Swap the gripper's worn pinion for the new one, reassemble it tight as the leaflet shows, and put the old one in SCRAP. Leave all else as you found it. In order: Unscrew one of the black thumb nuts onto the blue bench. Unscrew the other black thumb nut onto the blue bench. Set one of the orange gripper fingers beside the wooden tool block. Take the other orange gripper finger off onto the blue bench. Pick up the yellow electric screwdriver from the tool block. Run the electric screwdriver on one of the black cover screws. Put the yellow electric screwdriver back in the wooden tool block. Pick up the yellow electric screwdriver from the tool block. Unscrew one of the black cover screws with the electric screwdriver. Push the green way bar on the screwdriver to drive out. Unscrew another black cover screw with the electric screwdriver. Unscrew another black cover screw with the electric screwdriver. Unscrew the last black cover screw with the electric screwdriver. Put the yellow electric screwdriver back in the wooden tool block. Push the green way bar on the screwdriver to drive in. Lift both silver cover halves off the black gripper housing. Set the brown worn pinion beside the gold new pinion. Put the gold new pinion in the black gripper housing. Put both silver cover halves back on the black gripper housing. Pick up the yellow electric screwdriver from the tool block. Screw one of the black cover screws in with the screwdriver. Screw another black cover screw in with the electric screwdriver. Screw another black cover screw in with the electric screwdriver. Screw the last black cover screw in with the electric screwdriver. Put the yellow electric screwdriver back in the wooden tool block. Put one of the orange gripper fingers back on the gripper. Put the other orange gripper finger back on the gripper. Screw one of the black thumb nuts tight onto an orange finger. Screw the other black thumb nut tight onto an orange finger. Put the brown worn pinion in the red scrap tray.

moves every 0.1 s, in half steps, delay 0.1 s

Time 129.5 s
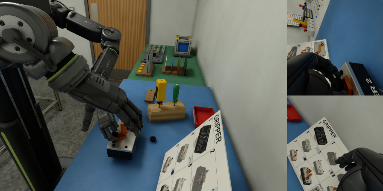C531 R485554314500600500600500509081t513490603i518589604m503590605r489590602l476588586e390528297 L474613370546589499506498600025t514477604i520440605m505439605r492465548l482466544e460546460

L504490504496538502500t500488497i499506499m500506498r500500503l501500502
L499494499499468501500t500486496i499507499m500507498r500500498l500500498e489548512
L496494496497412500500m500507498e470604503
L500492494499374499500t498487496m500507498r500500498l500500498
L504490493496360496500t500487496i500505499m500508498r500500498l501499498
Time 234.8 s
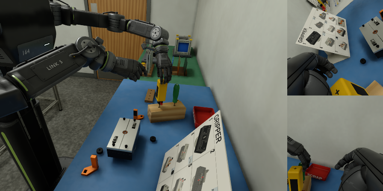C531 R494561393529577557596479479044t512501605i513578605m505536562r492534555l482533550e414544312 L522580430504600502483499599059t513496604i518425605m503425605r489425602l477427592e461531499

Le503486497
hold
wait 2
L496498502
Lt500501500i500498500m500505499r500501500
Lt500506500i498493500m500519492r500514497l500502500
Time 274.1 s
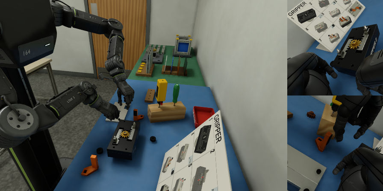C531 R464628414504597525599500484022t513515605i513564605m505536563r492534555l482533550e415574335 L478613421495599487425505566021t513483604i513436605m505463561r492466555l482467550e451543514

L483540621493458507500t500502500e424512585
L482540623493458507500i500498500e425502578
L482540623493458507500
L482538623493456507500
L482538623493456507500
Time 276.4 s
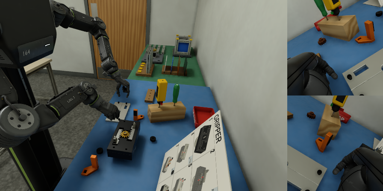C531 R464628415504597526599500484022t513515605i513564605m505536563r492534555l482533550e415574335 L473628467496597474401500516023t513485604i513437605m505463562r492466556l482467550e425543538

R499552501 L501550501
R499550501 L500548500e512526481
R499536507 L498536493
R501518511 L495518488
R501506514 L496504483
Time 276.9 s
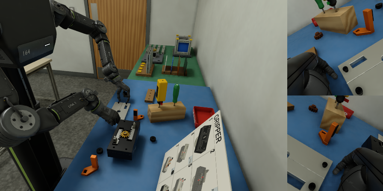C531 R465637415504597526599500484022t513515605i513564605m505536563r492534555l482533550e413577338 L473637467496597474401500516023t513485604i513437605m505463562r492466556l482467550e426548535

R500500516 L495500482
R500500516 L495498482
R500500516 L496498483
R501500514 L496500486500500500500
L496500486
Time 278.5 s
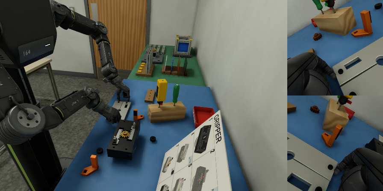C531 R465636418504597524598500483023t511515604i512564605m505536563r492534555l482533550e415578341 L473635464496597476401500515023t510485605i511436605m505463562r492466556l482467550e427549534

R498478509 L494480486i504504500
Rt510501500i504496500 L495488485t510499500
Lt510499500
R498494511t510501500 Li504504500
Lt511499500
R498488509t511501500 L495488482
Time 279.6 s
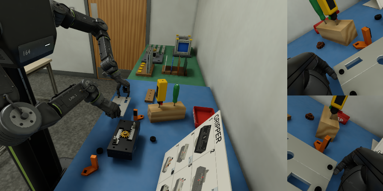C531 R466621413504597524598500482022t511515604i512563605m505536563r492534555l482533550e417571333 L474621459496597476401500515022t511485604i513437606m505463562r492466556l482467550e429543536

R510414461e507458456 L506414433
R511428451e500458452 L507430423t513499500
R515442441e490456448 L510444413i504502500
R517462430t513502499e478458443 L513462402
R521476419i504497499e470458441 L516476391
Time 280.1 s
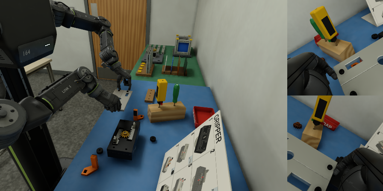C531 R469607402504597524598500483023t511514605i512563605m505536563r492534555l482533550e417563323 L477607448496597476401500515022t511485605i513437606m505463562r492466556l482467550e435542532

R520488414e464460441 L517488384497504500500t514499499i504502499e571528414
R523490411e460460446 L517492384e570526407
R520494414t514503500e460462451 L517494384
R520498414i505497500e462464458 L515496387
R522502412501500499500e464466462 L517500384
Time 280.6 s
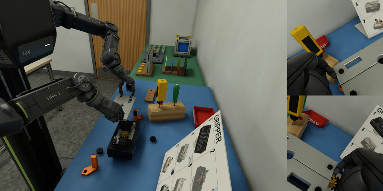C531 R474605381504597524598500483023t511514604i513563605m505536563r492534555l482533550e408554310 L482605427496597476401499515022t512485604i513436605m505463562r492466556l482467550e449547515

R522506412i504497501e466470469 L517506384t514499500i504503501
R521514422e470478476 L515514393
R516520437t514503500e479484484 L510520407t515500500
R512522462 L503520433
R506518487t514504499i503498500 L499520456
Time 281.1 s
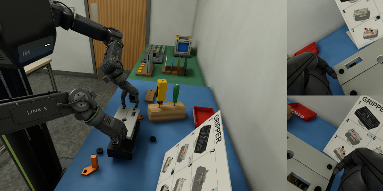C531 R479608360504597524598500482023t512514605i513563606m505536563r492534555l482533550e400547303 L487608406495597477401499516023t512485604i513436606m505463562r492466556l482467550e457552495

R503518505 L494518476
R500516516 L494516486
R498510517 L492510488
R498504517t515503499 Lt515499499i503502500
hold
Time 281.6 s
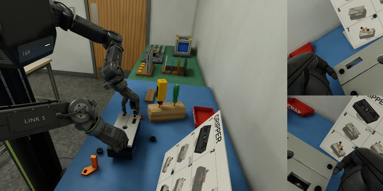C531 R480612356504597524598500482022t512515604i513564606m505536563r492534555l482533550e399548303 L488613403496597476401500516023t512485605i513437606m505463562r492466556l482467550e457555491

hold
hold
R500498521504498498500 L494498492t515498500
R501504523 L493504493
R501510523 L493510493
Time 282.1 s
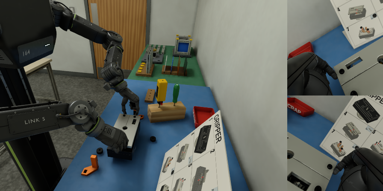C531 R480613356504597524598500482022t512515604i513564606m505536563r492534555l482533550e399548303 L488613403496597476401500516023t512485604i513437606m505463562r492466556l482467550e457555491

R500514521 L492514491
R498516520i502497500 L494516489t515499499i502501499
R500518518 L492518488
R500514518 L492514488
R500510518 L494510489i502501500
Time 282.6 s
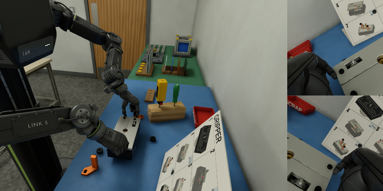C531 R480617356504597524598500482022t512515604i513564606m505536563r492534555l482533550e399550304 L488617403496597476401500516023t512485604i513437605m505463562r492466556l482467550e456557491

R500508518t515503499 L494506489t515498499
R500506516 L494506492i502501501
R498502509i502497499 L496502499
R496500502 L496500507
R494498492t514503499 L497498516t514498499
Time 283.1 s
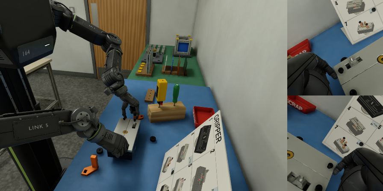C531 R480619356504597525599500483022t513515604i513563605m505536563r492534555l482533550e399551304 L488619403496597476401500517023t514485604i514437605m505463562r492466556l482467550e455558491

R494498486 L498498520
R497496489i499501501 L500498516t509498500i499500500
Ri498502501 L499498510t507499500i498499500
Rt502501500i498502500 Lt504500500
Rt500500501i499501500 Lt502500500
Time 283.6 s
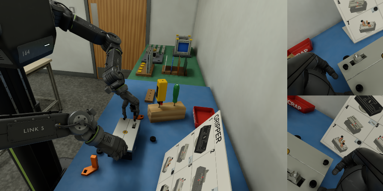C531 R479619353504597526599500483020t522517604i513563605m505536563r492534555l482533550e398550303 L488619406496597475401500517021t524484604i513437606m505463562r492466556l482467550e454558494

Rt499500501 Lt500501500
R497494503t498499501 L499494501t498501501
R497474503t496499500 L499474501t497501501e509482502
R497452503t495499500 L499452501t491500500e513472506
R499434501t494499500 L499434501t491500500e516466509
R499432501t495499500 L497434503e513468509
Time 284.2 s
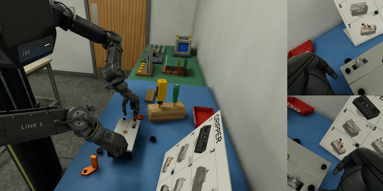C531 R479614354505597526599500483022t517516605i513563605m505536563r492534555l482533550e397548302 L488614406496597475401500516022t518485605i513436606m505463562r492466556l482467550e455555494

R499452501 L497452503t497500500
R499474501 L499476501
L499492501
hold
hold
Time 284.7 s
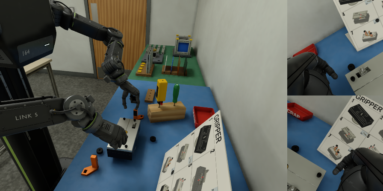C531 R479607354505597526599500483022t513515605i513563605m505536563r492534555l482533550e397544301 L488607406496597475401500516022t513485605i513436606m505463562r492466556l482467550e457551496

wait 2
R497498503 L499498504
hold
R497498503 L499498504
R497498503
L497500503
hold
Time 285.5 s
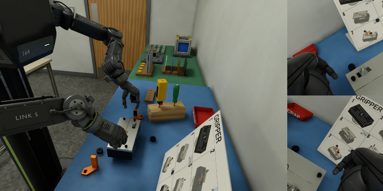C531 R479606354505597526599500483022t513515605i513563605m505536563r492534555l482533550e397544301 L488607406496597475401500517022t513485605i513436606m505463562r492466556l482467550e457551496

hold
Lt499501500i500499500m500500501
Lt499506500i501492501m500499509
Lt499515501i502484501m499492527
Lt500518500i504479499m499468539
Lt501518498i505485498m500450531
Lt501512497i505491498m501456514
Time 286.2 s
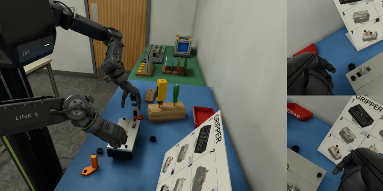C531 R479606354505597526599500483022t513515605i513563605m505536563r492534555l482533550e397544301 L488607407496597475401500517057t512501606i516417606m504445599r492466556l482467550e457551496

Li503496499m501478502
Lm501492499
hold
hold
Lm500499500
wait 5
R518478540496494499500t500498500i500502500 L488488540t500491502i500502501m500503500
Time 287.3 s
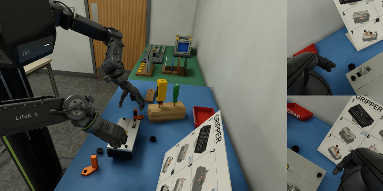C531 R479606354505597526599500483022t513515605i513563605m505536563r492534555l482533550e397544301 L488607407496597475401500517081t513510603i520411604m505410605r492466556l482467550e457551496

R540456578493488499500t500492500i500508500 L478478579t500486502i500508501m500509500
R556438609490484499500t500489500i500511500e596508548 L470472609t500483501i500512501m500512500
R561434615489484501500e604502558 L471472611t499488500i500512500m500512500
R559434614489486501500e606492565 L479480578t499489499i500510499m500512500
R559434611490486499500e604488573 L488488538t500488500i500511500m500512500
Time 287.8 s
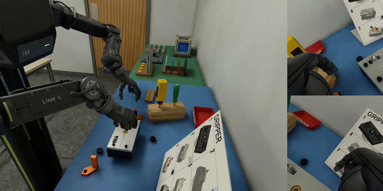C531 R488598369503598521600499491037t513505605i513573606m505536563r492534555l482533550e410546307 L484603422496597475401500516058t513493605i520423606m505422605r492466556l482467550e451547511

R557436607490484499500e600482580 Lt500493500i500512500m500512500
R557436607490484499500e593476585 Lt500496500i500511500m500510500
R559436608490484499500 Lt500497500i500505500m500505500
R558436613489484498500 Lm500501500
R556442611489484498500 Lt501484496i500508498m500507497r500500498l501500498
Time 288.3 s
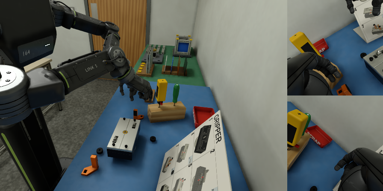C531 R501584393500599513600500502039t513504605i513575605m505536563r492534555l482533550e432541325 L483601426496597475401500517032t512483604i520439605m505439605r492466556l482467550e449546515

R555450610490486496500 Lt500499500i500501500m500501500r500500499l501500500
R559468611491484498500 L497500500t501487496i499508498m500508498r500500499l500500499
R564484615490484499500e546472635 Lt500507502i500497501m500498502r500500501l500500501
R564504618489482498500e539476652
R559516614489484498500e523468652
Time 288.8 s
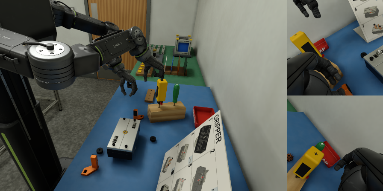C531 R516575420498600504599501516039t513504605i513575605m505536563r492534555l482533550e448534358 L483602427496597475401500517019t513475603i519443605m505443605r492466555l482467550e449546515

R540516578493488496500e512480613
R519508539e504488559
R505500507
hold
hold
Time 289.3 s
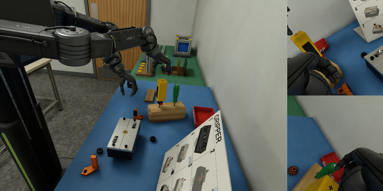C531 R523578434499600499597501523039t513504605i513575605m505536563r492534555l482533550e449531372 L483602427496597475401500517028t513481605i520441605m505441606r492466556l482467550e449546515

hold
hold
R496500499 L497498500
hold
hold
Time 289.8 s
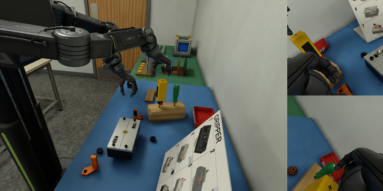C531 R523578433500600500597500523039t513504605i513575605m505536563r492534555l482533550e449531371 L483602427495597475401500517028t513481605i520441605m505441606r492466556l482467550e449546516

hold
hold
hold
hold
Rt500499500i501502500m500500503r500500501
Rt500494500i502507500m499504518r500498511l501498504
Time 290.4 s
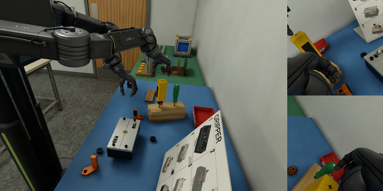C531 R523578433500600500597500523040t513503605i513575605m505536564r492534555l482533550e449531371 L483601427496597475401500517028t513481605i520441605m505441606r492466556l482467550e449546515

Rt500490499i504512499m498524536r499508532l501499520
Rt500488499i504511499m499544537r498535545l498520538
Ri502507499m500544522r498557533l493550532
Ri501503499m499531506r499543514l494553514
Rm500515500r500524500
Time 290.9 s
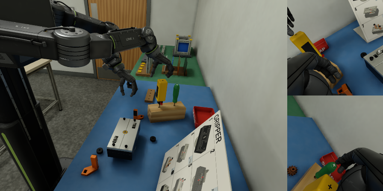C531 R523578433500600500597500523081t513490604i517589604m504580606r490575604l478565592e449531371 L483601427496597475401500517028t513481605i520441605m505441606r492466556l482467550e449546515

Rr500509498l500513495
Rl500505497
hold
hold
hold
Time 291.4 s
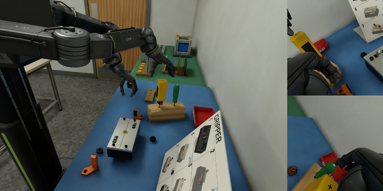C531 R523578433500600500597500523081t513490603i517586605m504590605r490590602l477586587e449531371 L483601427496597475401500517028t513481605i520441605m505441606r492466556l482467550e449546515

R500516494500504503500t500509501i500497500m500496500r500495500l500496502
R504532493499506504500i500491500m500490500r500490500l500495503
R504544493499506504500t500508501i500491500m500488500r500488500l500495502
R502544494t499506500i501494499m500490500r500495500l500495502
R498544496t499505500i501500499m500495500r500495500l500498501
R497542497t500501500m499500500r500496500l500498501
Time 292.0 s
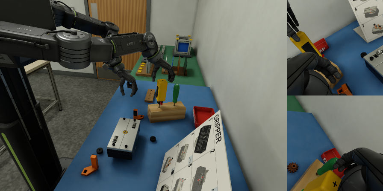C531 R524584432497600499598503520064t513500605i517576606m504578605r490579602l477579590e448534374 L483601427496597475401500517028t513481605i520441605m505441606r492466556l482467550e449546515

R494544498t500509500i500496500m500497500
R494542498t500502500i500498500m500498500
R497536497t500507500i500493500m500492500r500494500l500494501
R497526497t500509500i500489500m500488500r500488500l500489501
R497514497t500511500i500488500m500488500r500488500l500488500
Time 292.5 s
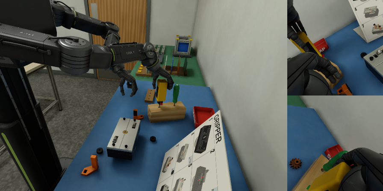C531 R524594432497600499598503520053t512507605i518573605m503573606r490574602l477575592e447539376 L483601427496597475401500517028t513481605i520441605m505441606r492466556l482467550e449546515

R496506499t500510500i500488500m500488500r500488500l500490500
Rt500503499i500498499m500499499r500495500l500495500
R496500499501502501500t501518496i499494498m500498498r500499500
Rt503531491i499489497m500496498r500497499
Rt503533490i499485497m500493498
